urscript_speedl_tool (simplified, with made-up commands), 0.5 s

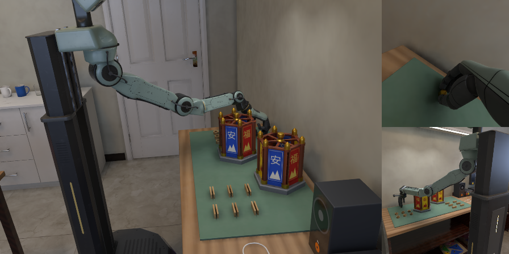R 348 740 1659, 6 100 0, 100 -6 -2, 15, tips 20 38 149, 31 72 151, 8 74 150, -13 49 79. Base. Camera 774, -3 38 92, 100 7 0

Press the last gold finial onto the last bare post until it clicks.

speedl(in_tool([0.000, 0.000, 0.001, 0.00, 0.00, 0.00]), a=5)
rq_move(255)
set_thumb([0.006, 0.057, -0.026])
set_index([-0.005, -0.026, -0.013])
set_middle([-0.003, -0.028, -0.014])
set_ring([0.000, 0.000, -0.008])
set_base([0.000, 0.000, 0.000])
